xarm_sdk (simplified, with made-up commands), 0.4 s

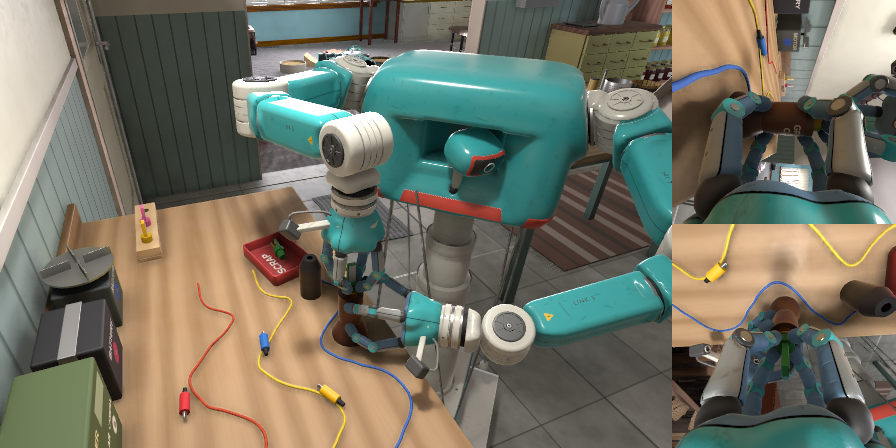R 523 -64 104, 1 0 -100, -100 5 -1, 13, tips 0 -12 121, 14 0 121, 0 14 121, -12 0 121. L 522 -55 54, 11 -99 -7, 72 3 70, 44, tips 0 29 122, 28 0 123, 0 -28 123, -32 0 122. Base. Camera 991 122 521, -77 -35 -53, -42 91 1
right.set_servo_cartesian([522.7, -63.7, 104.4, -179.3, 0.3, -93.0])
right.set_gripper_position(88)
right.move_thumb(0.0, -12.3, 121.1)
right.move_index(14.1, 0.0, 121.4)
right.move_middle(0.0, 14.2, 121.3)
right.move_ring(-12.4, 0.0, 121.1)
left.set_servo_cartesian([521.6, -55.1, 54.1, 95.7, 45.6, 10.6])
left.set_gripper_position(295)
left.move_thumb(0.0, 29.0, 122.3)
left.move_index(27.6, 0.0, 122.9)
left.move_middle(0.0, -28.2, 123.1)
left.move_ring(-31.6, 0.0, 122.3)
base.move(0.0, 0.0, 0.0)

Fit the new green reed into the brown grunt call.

right.set_servo_cartesian([522.6, -63.7, 100.7, -179.2, 0.4, -93.0])
right.set_gripper_position(114)
right.move_thumb(0.0, -15.2, 121.6)
right.move_index(16.8, 0.0, 121.8)
right.move_middle(0.0, 16.7, 121.8)
right.move_ring(-15.1, 0.0, 121.5)
left.set_servo_cartesian([522.4, -54.6, 52.5, 95.9, 45.6, 11.0])
left.set_gripper_position(193)
left.move_thumb(1.0, -1.0, 106.3)
left.move_index(-16.4, -8.0, 90.9)
left.move_middle(8.0, 17.8, 85.1)
left.move_ring(9.4, -10.0, 97.3)
